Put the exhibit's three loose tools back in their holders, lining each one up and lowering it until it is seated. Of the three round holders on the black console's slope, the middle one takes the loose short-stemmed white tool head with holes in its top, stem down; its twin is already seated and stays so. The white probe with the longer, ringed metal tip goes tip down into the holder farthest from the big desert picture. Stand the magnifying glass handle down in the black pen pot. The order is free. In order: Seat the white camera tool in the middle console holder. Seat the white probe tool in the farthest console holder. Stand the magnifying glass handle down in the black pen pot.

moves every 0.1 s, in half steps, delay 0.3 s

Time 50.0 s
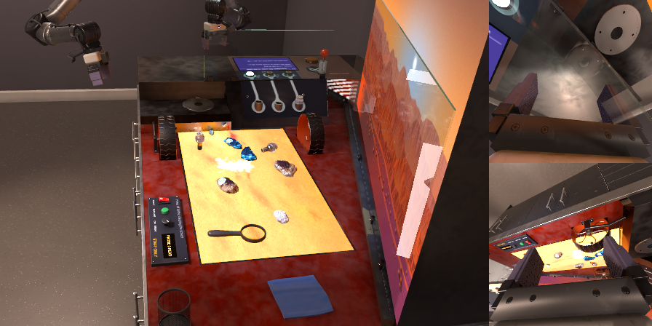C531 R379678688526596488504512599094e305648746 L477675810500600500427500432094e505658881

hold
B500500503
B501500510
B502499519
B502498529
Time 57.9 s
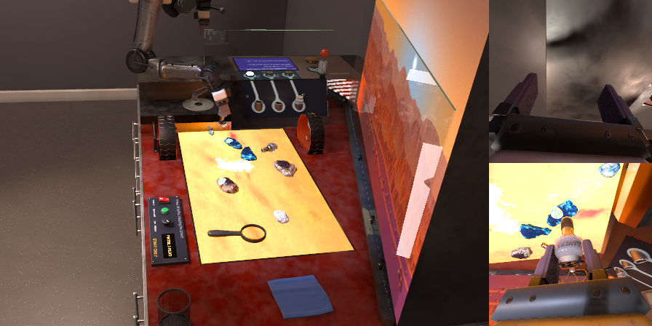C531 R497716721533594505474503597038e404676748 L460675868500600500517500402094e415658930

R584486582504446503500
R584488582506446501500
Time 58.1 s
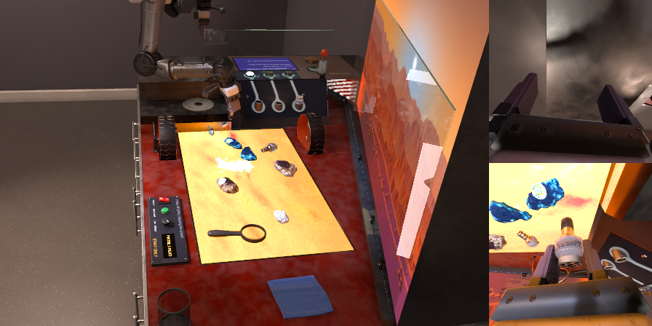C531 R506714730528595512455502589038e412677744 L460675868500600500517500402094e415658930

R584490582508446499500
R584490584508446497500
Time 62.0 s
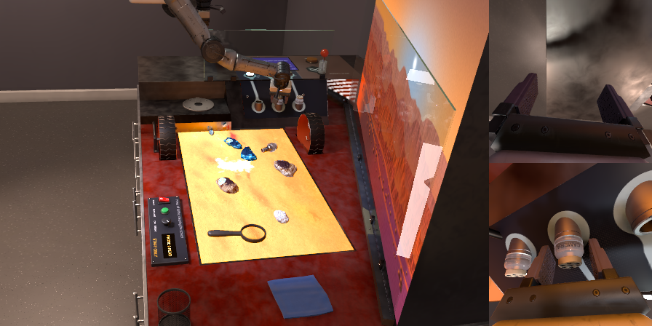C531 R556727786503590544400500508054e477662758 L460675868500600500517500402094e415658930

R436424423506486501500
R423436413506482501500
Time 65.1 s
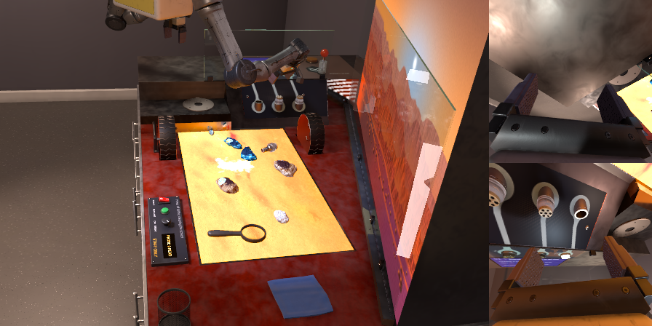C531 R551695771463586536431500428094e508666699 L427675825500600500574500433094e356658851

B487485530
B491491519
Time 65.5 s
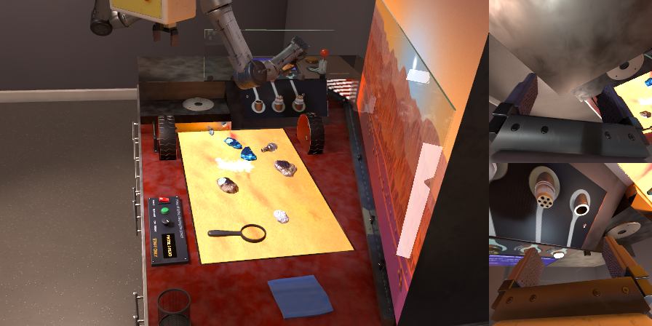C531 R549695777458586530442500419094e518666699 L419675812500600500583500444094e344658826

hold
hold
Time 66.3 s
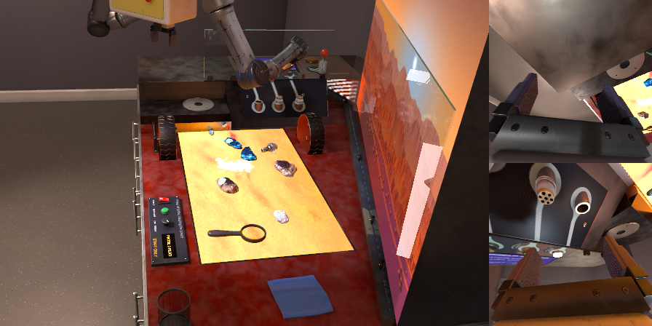C531 R549695778458586529443500418094e520666700 L418675811500600500584500446094e342658820

R500526421500458488472
R499534415498450488500
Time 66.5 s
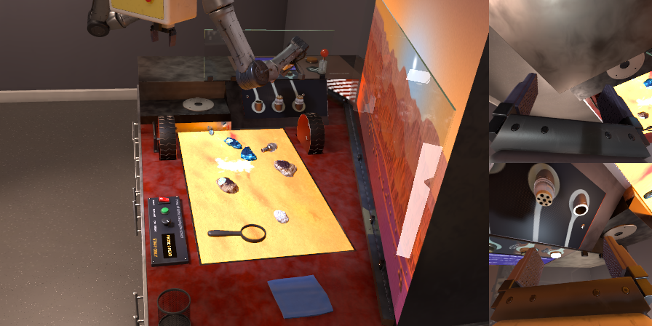C531 R549696775458586528446501416094e520666698 L418675811500600500584500446094e342658820

R500540411497448490500
R500544407497448492500
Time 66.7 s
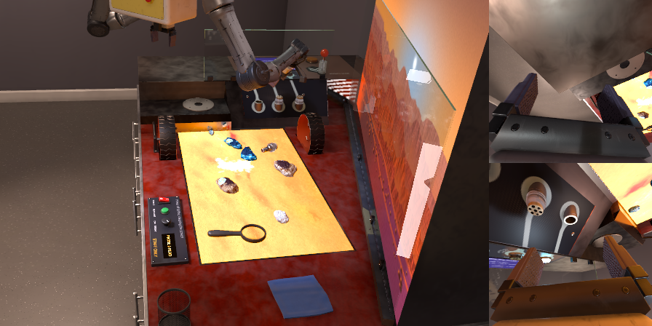C531 R549698767458588523457503410094e520665692 L418675811500600500584500446094e342658820

R500548407497448494500
R499550405497446496500
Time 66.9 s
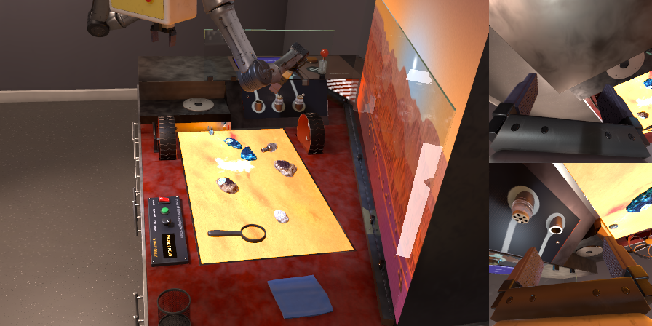C531 R548702758459590514475503403094e522662685 L418675811500600500584500446094e342658820

R499552405496446497500
R500556405496446499500
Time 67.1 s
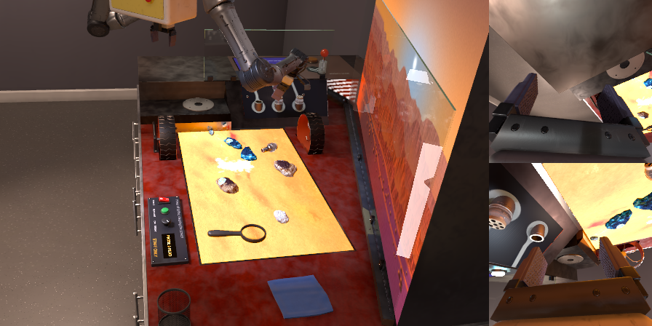C531 R548707748460591505494503400078e523659678 L418675811500600500584500446094e342658820

R500558405496446501500
R498560407496448503500
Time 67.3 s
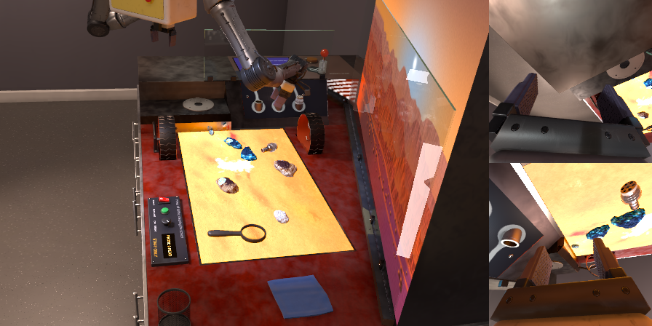C531 R548713737461592496515502401066e524655673 L418675811500600500584500446094e342658820

R498560411495452505500
R498556423497462506500
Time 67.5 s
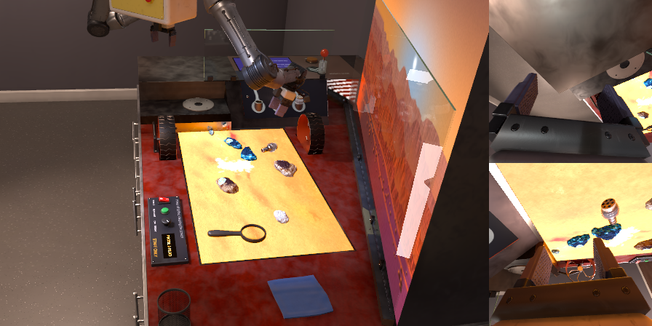C531 R548719727462592487535500406066e525652668 L418675811500600500584500446094e342658820

R500550439497476504500
R497540459498488502500
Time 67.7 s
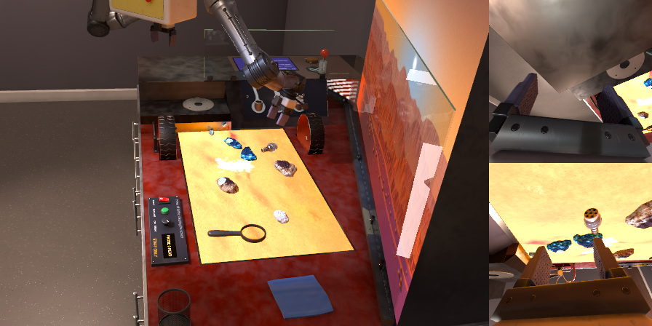C531 R548726717464591478552500414066e525650665 L418675811500600500584500446094e342658820

R495528479
R497514492500498500500
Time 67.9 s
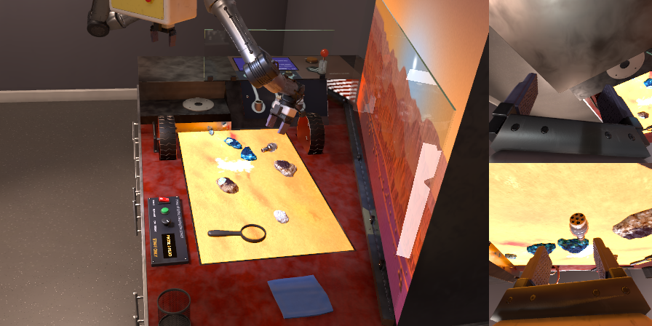C531 R548732709466590473562500422066e526648663 L418675811500600500584500446094e342658820

hold
hold
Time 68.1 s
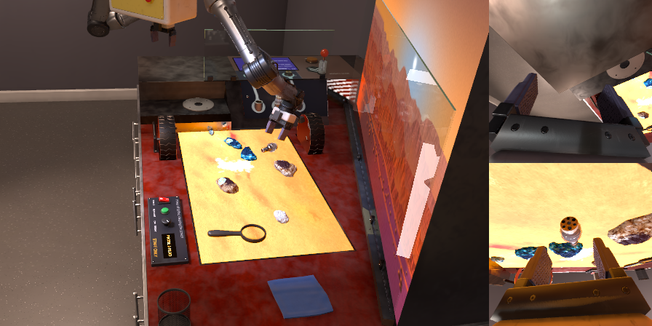C531 R547736705466589471565500424066e525649663 L418675811500600500584500446094e342658820

hold
R502518500500502500500
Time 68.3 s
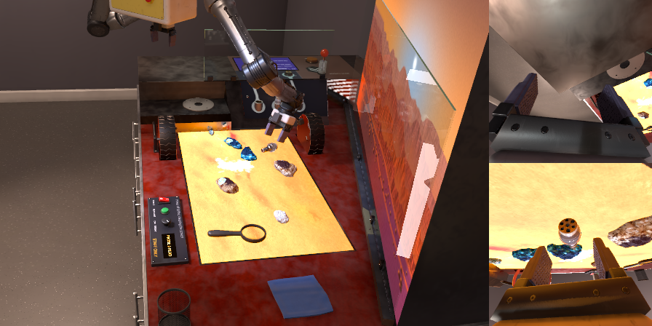C531 R547737705466589471565500424066e524649663 L418675811500600500584500446094e342658820

R502536500500504500500
R500542502
R498540502500502500460
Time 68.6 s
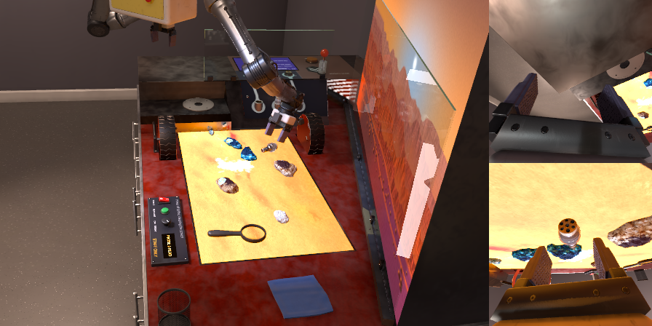C531 R547737705466589471565500424066e524649663 L418675811500600500584500446094e342658820

R500534500500500498460
R500528500500500498460
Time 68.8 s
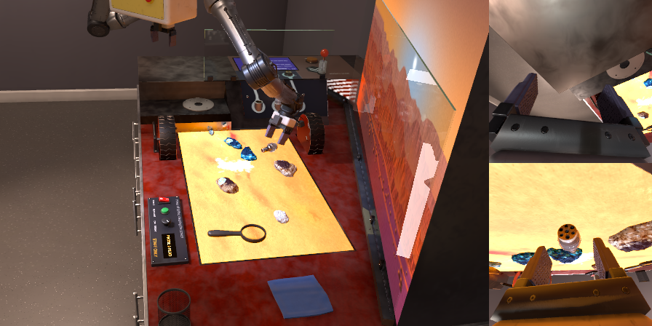C531 R547740705465589471564500423066e524651665 L418675811500600500584500446094e342658820

R500516500500500500460
R500504500500500500460
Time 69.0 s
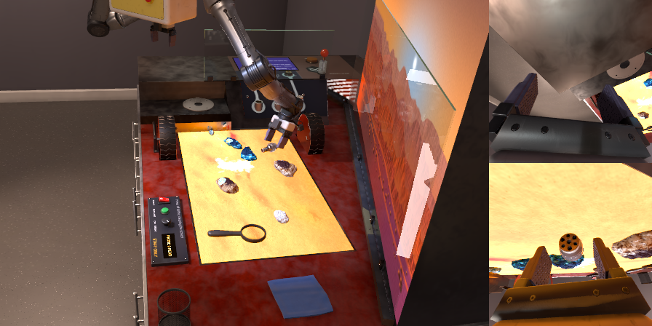C531 R547745705465589471564500423066e523653668 L418675811500600500584500446094e342658820

R500500500500500500460
R500500498500500500461
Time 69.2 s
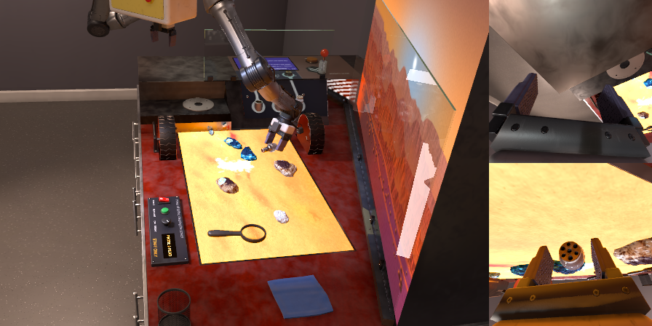C531 R547748705466589471564500423055e522655670 L418675811500600500584500446094e342658820

hold
hold
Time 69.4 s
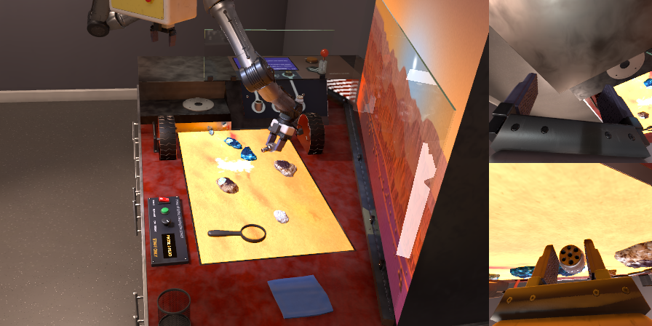C531 R547749705465589471564500423039e522655670 L418675811500600500584500446094e342658820

hold
hold
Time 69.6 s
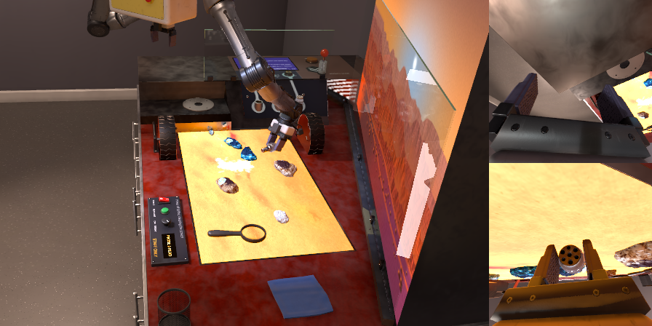C531 R547749705465589471564500423038e522655670 L418675811500600500584500446094e342658820

R500476502
R499450504506500499500
R501432510521494497500
R497424520535490493500
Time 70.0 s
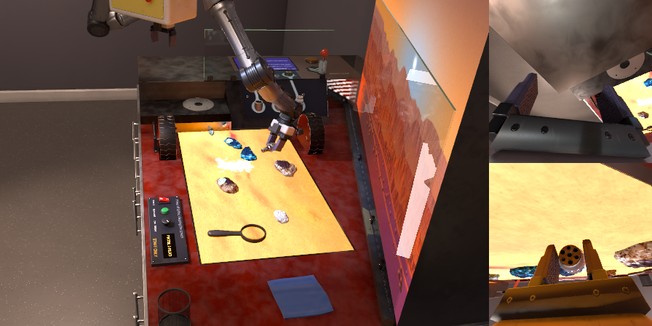C531 R547749705465589471564500423038e522655670 L418675811500600500584500446094e342658820

R494424531546488490500
R492428543550486487500
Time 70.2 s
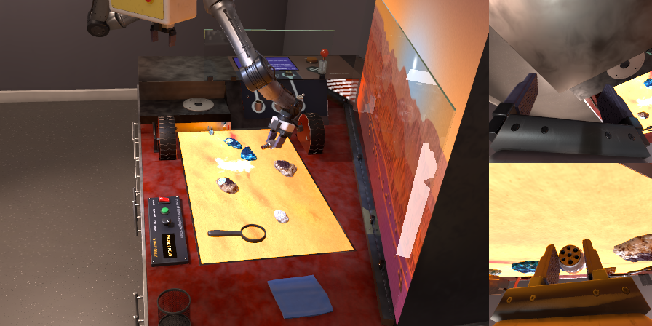C531 R547743705466590473564501423038e523652666 L418675811500600500584500446094e342658820

R489434553550486485500e471470448
R486438561551486483500
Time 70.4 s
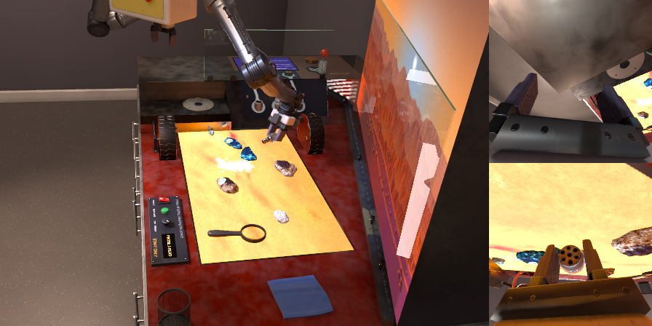C531 R547735707470594483567508426038e523647659 L418675811500600500584500446094e342658820

R483442566549486480500
R484444573549484478500
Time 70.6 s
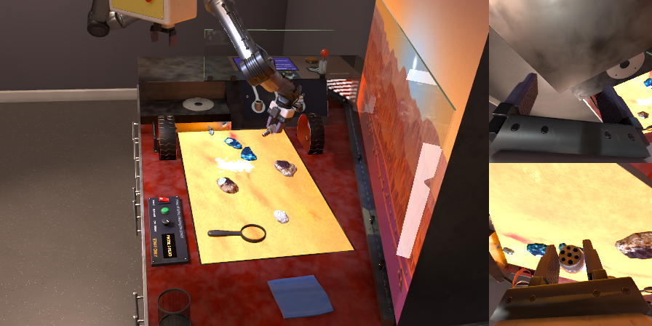C531 R546728712475597499571518432038e521642652 L418675811500600500584500446094e342658820

R484450579548486474500
R481456582546488472500
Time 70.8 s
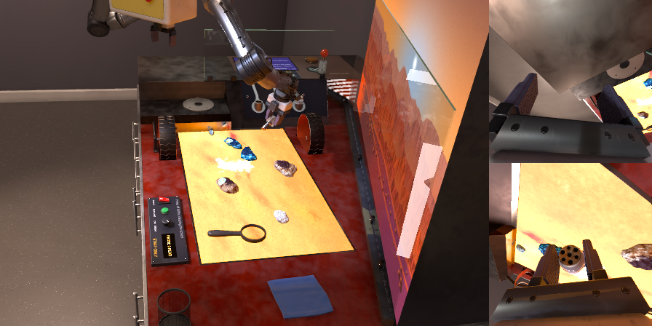C531 R545721718481597516576525440038e517640647 L418675811500600500584500446094e342658820

R478462588546488472500
R478468590544488470500
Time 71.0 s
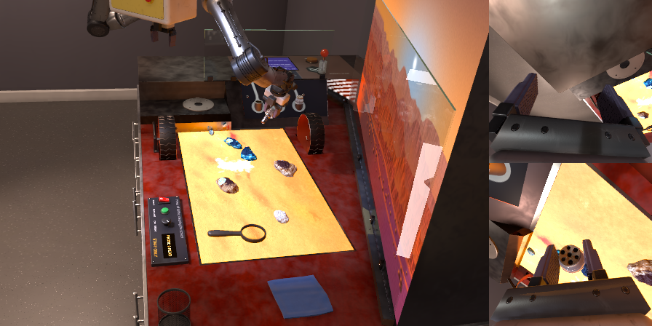C531 R543714726487594532582528450038e514639644 L418675811500600500584500446094e342658820

R479476594543490467500
R477484594543492465500
